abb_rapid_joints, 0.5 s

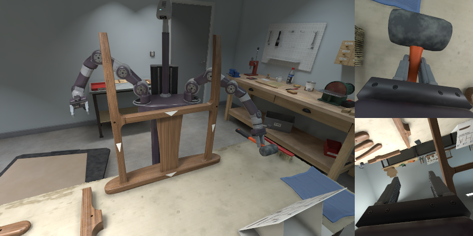R joints 90 44 0 105 -114 -79 39, 260 -545 1126, 90 24 -37, -21 97 13, 70. L joints 64 53 52 35 50 31 85, 374 638 853, 49 9 -87, 20 -98 1, 26. Torso joints 791. Base. Camera 1341 -178 1588, -88 18 -43, 19 98 3
T_ROB_R: MoveAbsJ [90.4,43.7,-0.3,105.2,-114.2,-79.4,38.6], vmax, fine, tool0;
T_ROB_R: g_MoveTo 70.2;
T_ROB_L: MoveAbsJ [64.4,52.8,52.2,35.0,50.2,31.2,85.3], vmax, fine, tool0;
T_ROB_L: g_MoveTo 26.5;
Set_torso [790.8];
Set_base [0.0,0.0,0.0];

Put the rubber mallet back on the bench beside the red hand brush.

T_ROB_R: MoveAbsJ [90.5,44.3,-0.5,104.6,-114.4,-79.6,38.9], vmax, fine, tool0;
T_ROB_L: MoveAbsJ [64.5,51.4,53.4,35.3,51.0,31.0,84.4], vmax, fine, tool0;
T_ROB_L: g_MoveTo 0.3;
Set_base [24.3,50.3,-2.0];
